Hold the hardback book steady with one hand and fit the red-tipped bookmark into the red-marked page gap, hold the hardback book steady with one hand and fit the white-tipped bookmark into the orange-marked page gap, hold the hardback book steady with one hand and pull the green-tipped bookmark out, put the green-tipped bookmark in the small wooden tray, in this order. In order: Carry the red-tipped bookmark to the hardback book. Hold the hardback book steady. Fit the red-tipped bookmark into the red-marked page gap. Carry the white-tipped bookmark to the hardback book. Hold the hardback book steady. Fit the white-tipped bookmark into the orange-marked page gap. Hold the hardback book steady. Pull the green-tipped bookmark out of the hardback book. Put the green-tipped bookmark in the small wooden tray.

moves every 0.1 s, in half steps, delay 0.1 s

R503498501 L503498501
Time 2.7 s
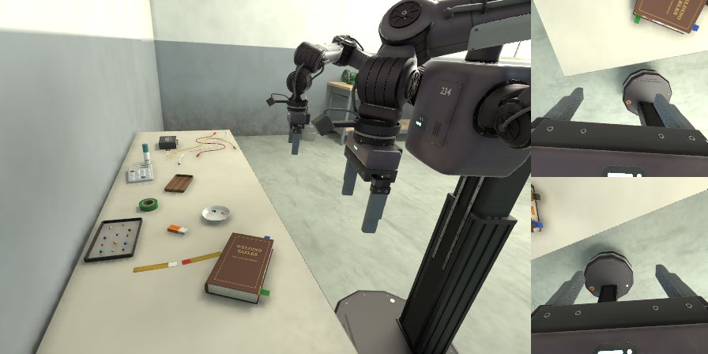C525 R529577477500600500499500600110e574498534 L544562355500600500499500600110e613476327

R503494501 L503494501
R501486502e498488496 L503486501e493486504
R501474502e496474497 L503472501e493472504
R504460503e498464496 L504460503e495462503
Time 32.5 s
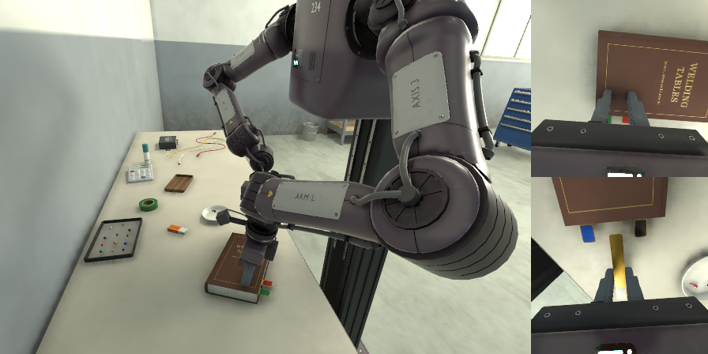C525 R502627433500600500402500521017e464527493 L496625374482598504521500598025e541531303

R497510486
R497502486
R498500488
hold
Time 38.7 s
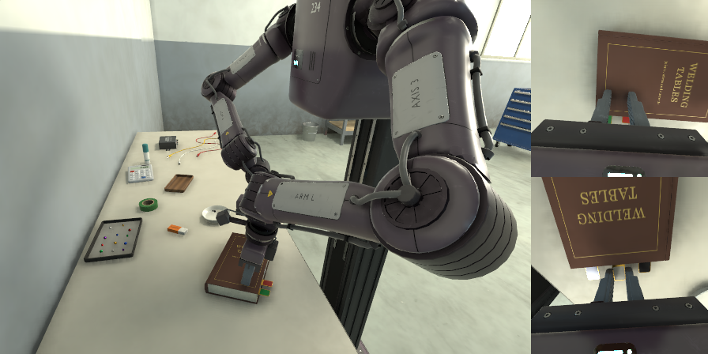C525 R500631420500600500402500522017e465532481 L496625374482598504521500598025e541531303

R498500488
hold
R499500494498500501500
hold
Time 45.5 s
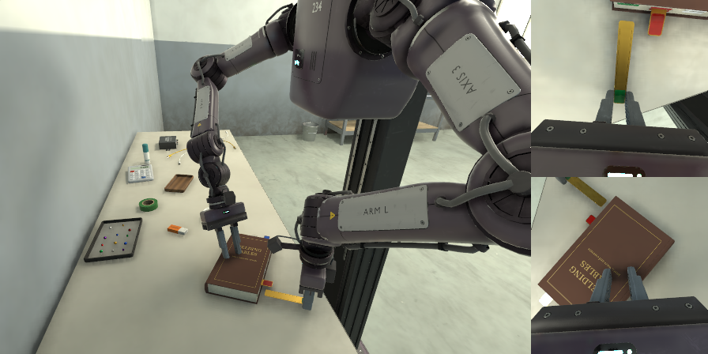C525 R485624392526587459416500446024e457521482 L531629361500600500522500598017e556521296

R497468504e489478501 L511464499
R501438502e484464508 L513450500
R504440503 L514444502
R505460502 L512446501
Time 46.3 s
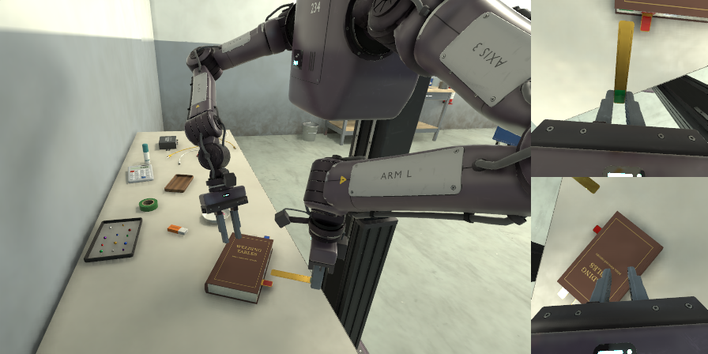C525 R485611392525588461415500447025e454514484 L534612360500600500522500598017e560512292

L502500504
hold
hold
hold
L504500503
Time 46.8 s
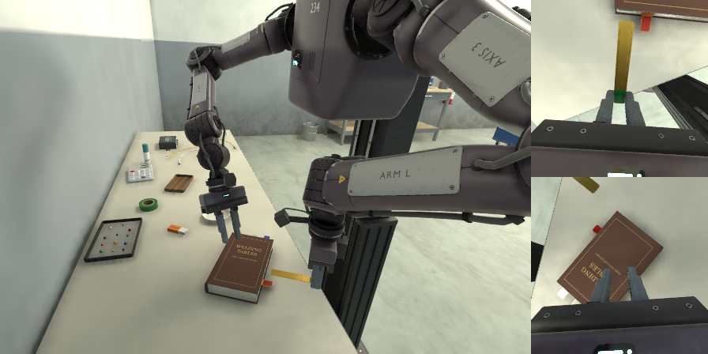C525 R485612392525588461416500447025e454514484 L534612360500600500522500598017e560512292

hold
L504500503
hold
L502500504
hold
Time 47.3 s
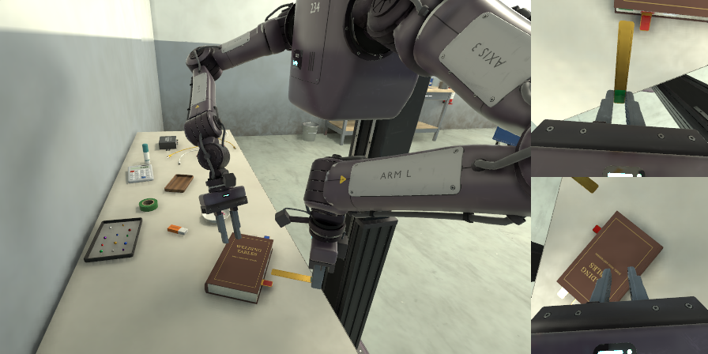C525 R485612392525588461415500447025e454514484 L534612361500600500522500598017e560512292

B500498497
B502494488
B504487475
B506480462
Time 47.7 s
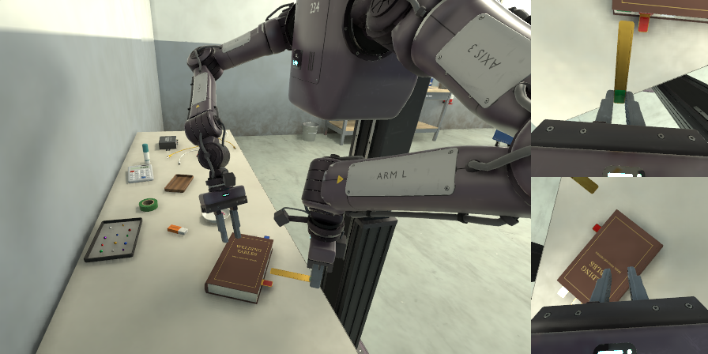C525 R484612394524589460414500449025e455514490 L532612362500600501524499597017e553513295

B508474451
B509469442
B510464435
B510462430
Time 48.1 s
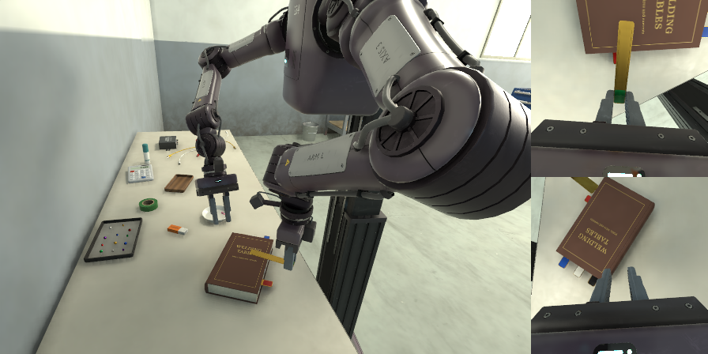C525 R475612414519588457408500461025e460514511 L518612376500600500537499593017e532513304

B510461427
B510461427
B510462430
B509465434
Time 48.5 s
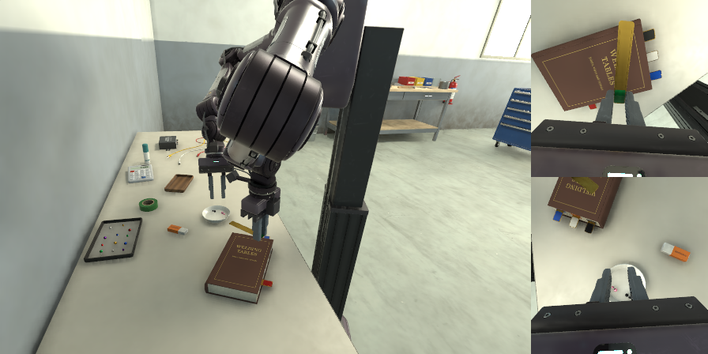C525 R467612448509588454402500482025e474514545 L501612401501600500557500582017e499513328

B508469441
B507474450
B506479461
B505486473
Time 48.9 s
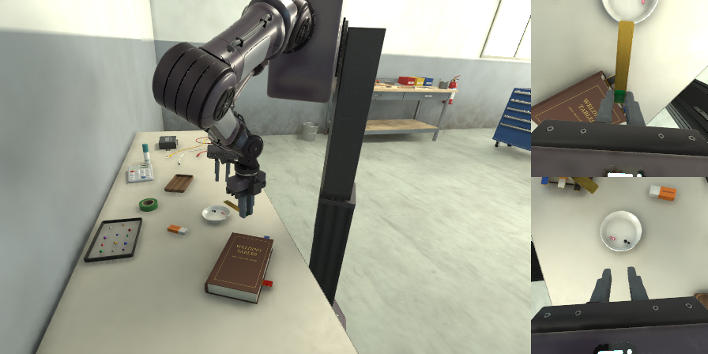C525 R467612477500588453400500501025e491514571 L491612425501600500571500570017e476513353

B503493486
hold
hold
hold
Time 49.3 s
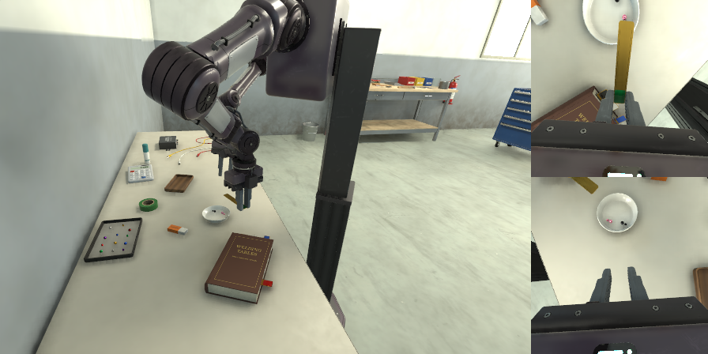C525 R468612485497588453400500506025e497514578 L489612432501600500575500566017e470513361

hold
hold
hold
hold
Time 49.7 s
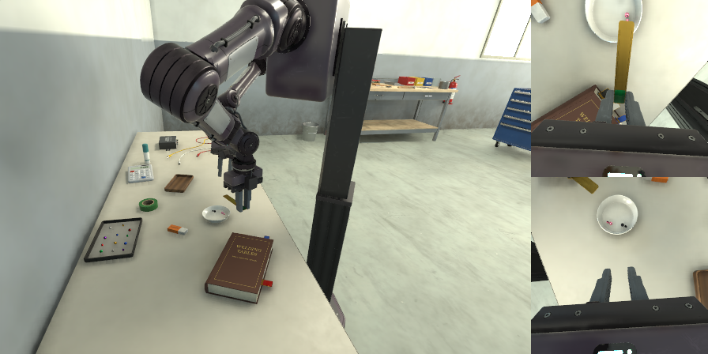C525 R468612484497588453400500506025e497514577 L489612431501600500575499566017e470513360

L502500499
hold
hold
L491500505500502500500
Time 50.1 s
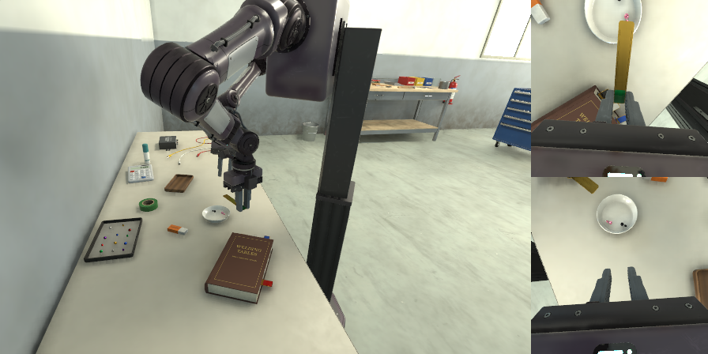C525 R468612485497588453400500506025e497514577 L489612431500600500575500566017e470513360

L477500512500506500500
L457502520500510500500
L435506527498516501500
L415506535498520501500
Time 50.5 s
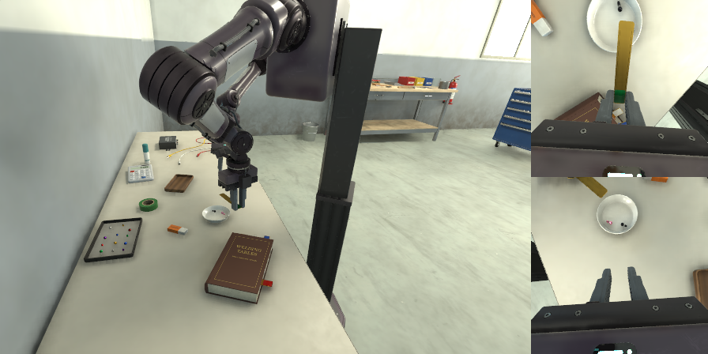C525 R468612485497588453400500506025e497514577 L483613433501600501578499563017e468515362

L402506542500524500500
L397506545500526500500
L398506546499524503500
L401506552499524503500e455516557
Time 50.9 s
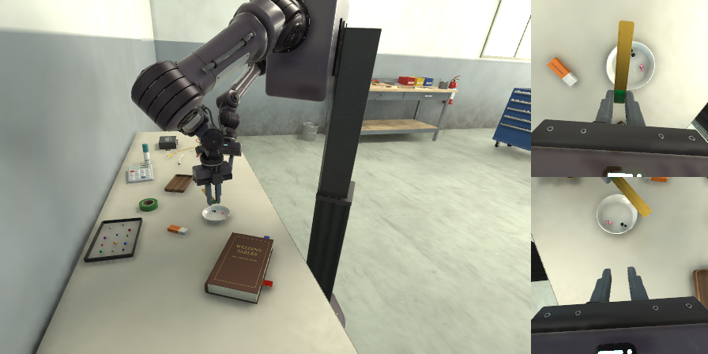C525 R468612485497588453400500506025e497514577 L462615442501600500588499548017e461520371

L404508559501526502500
L412508569500526500500
L422508579500526500500
L432506590501526502500
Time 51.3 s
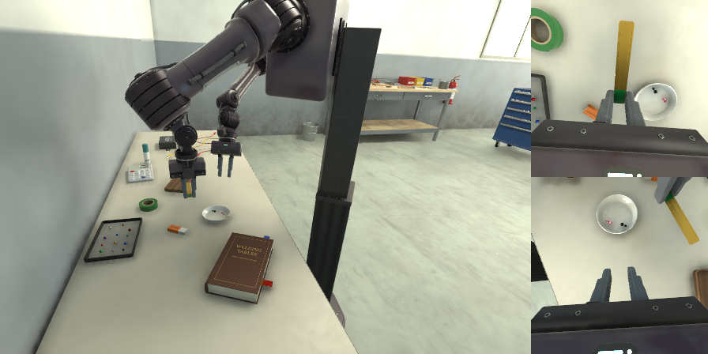C525 R468612485497588453400500506025e497514577 L440617455501600500595499530017e451524386

L442506596499526503500
L449508601499526503500
L456508602501524502500
L463506589501522502500
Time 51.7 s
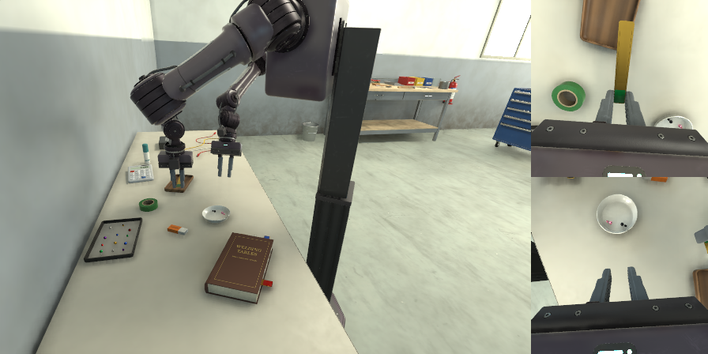C525 R468612485497588453400500506025e497514577 L426619476500600499600500510017e444528409

L471502574501518502500
L480502549501512502500
L488500529501506502500
L495498512
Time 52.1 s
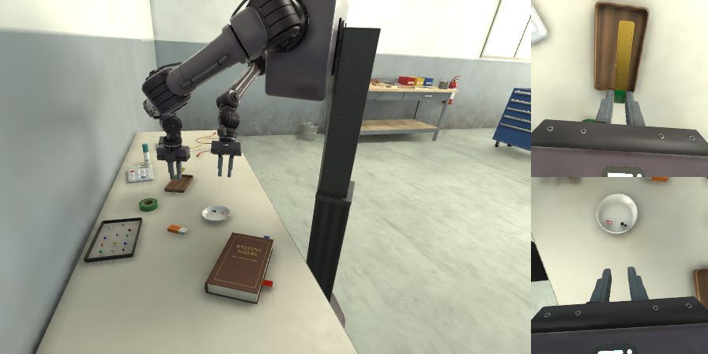C525 R468612485497588453400500506025e497514577 L419620493500600499600500496017e442527427

hold
hold
hold
hold
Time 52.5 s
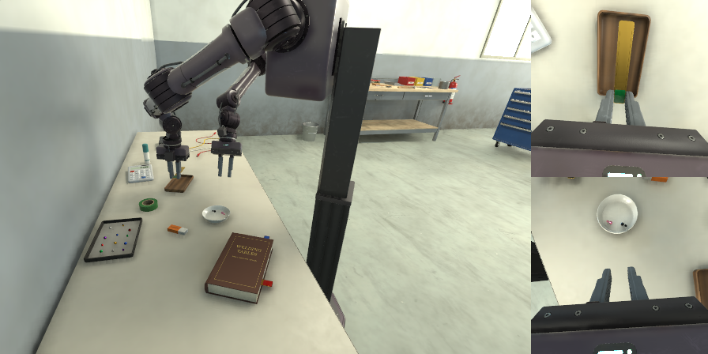C525 R468612485497588453400500506025e497514577 L418620495500600500600500495017e442526429

L502498499500502500500
L500506500
L498520501497502499500
L498534501496502500500
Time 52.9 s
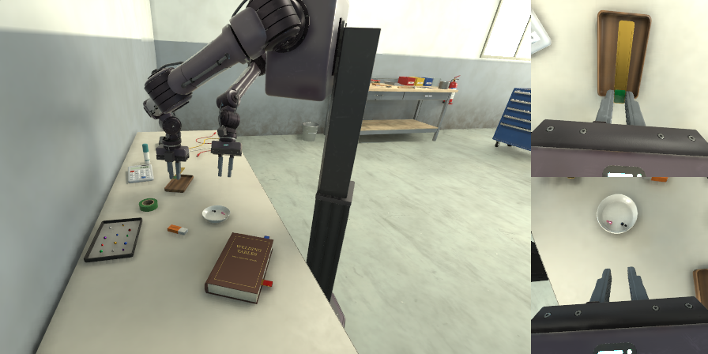C525 R468612485497588453400500506025e497514577 L417623495500600499600500494017e443527431

L497544499496502500500
L499544498498502501500
L500530500
L502516499
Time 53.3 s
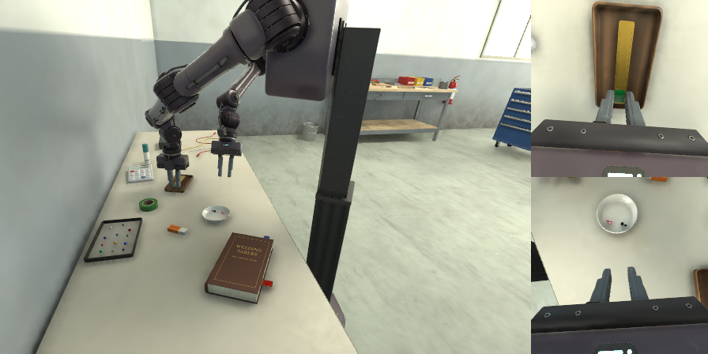C525 R468612485497588453400500506025e497514577 L417631495500600497600500493017e445528436

L504506498
hold
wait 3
L501498497
L501496497
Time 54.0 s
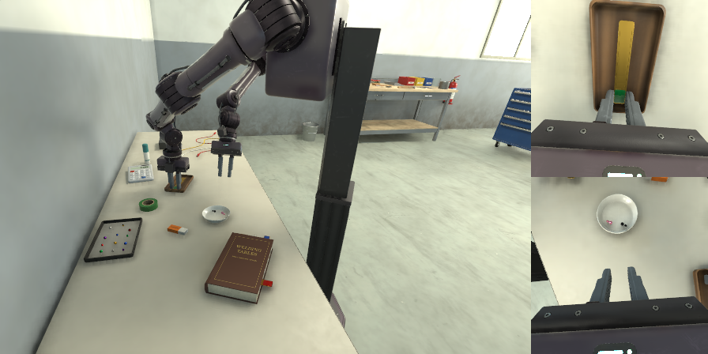C525 R468612485497588453400500506025e497514577 L417633495500600497600500493017e446529437

hold
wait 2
L501498497500500500519
hold
hold
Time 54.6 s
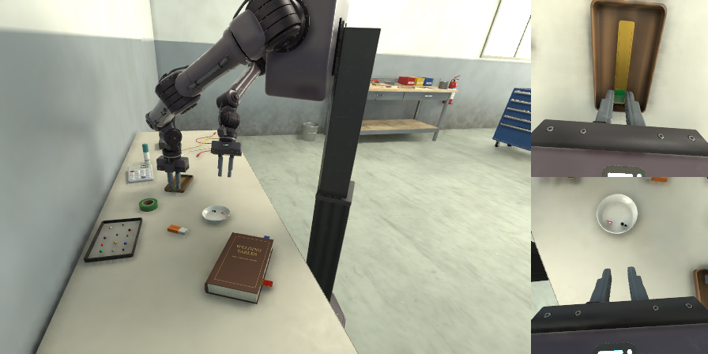C525 R468612485497588453400500506025e497514577 L416632495500600497600500493017e446529437

L504498498
hold
hold
L502492499
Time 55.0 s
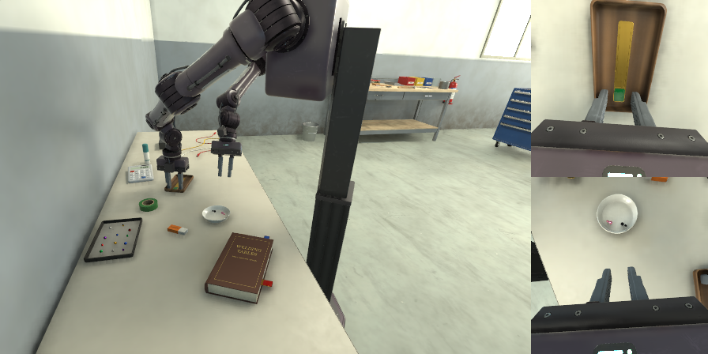C525 R468612485497588453400500506025e497514577 L416632495500600497600500493036e446529437

L502480499
L501460497
L503438496e478476484
L504424498
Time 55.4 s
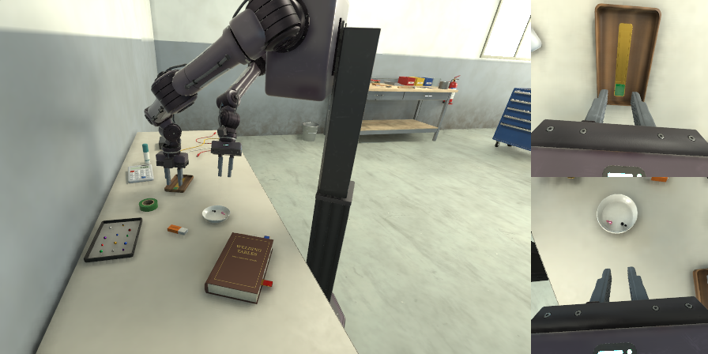C525 R468612485497588453400500506025e497514577 L416626495500600497600500493036e444528435

L504418498
L502432499
L502454499
L503474501e491482505
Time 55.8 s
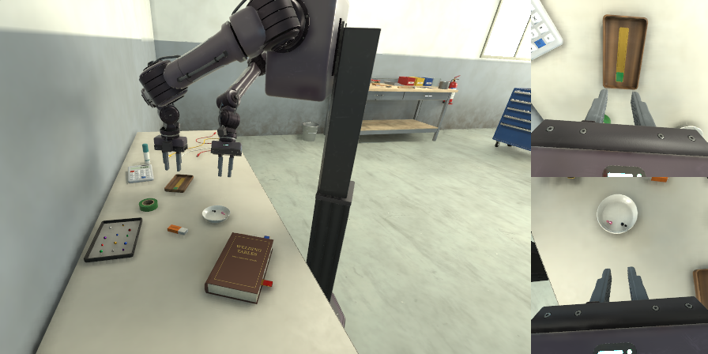C525 R468612485497588453400500506025e497514577 L416611495499600497600500493036e440522430

L504490498
hold
hold
hold
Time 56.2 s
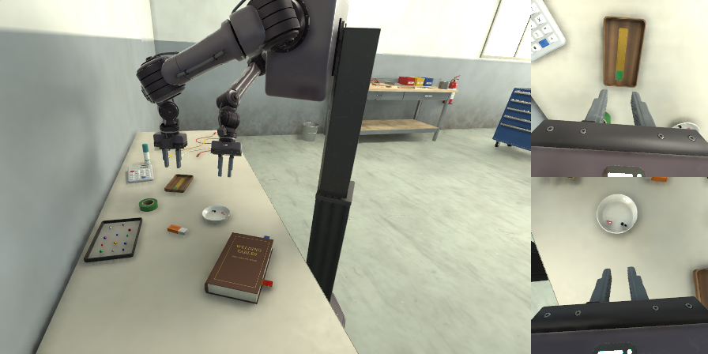C525 R468612485497588453400500506025e497514577 L416609495500600497600500493036e439520429

hold
hold
hold
hold
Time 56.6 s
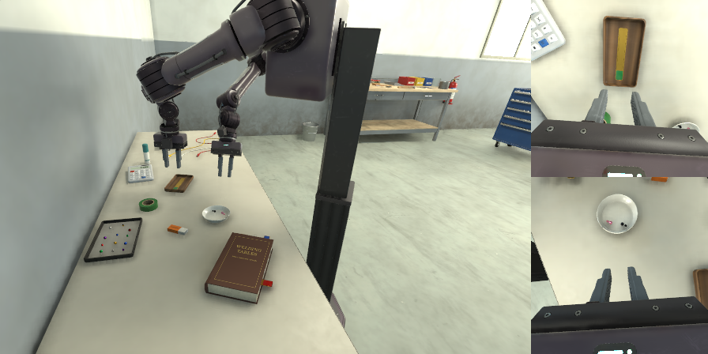C525 R468612485497588453400500506025e497514577 L416609495500600497600500493036e439520430

hold
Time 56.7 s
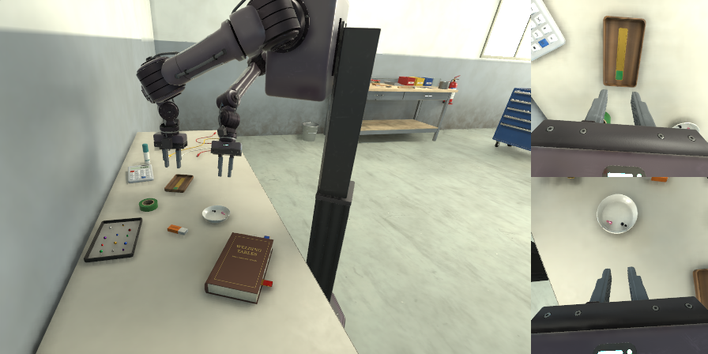C525 R468612485497588453400500506025e497514577 L416609495500600497600500493036e439520430

hold
hold
L502498499
done
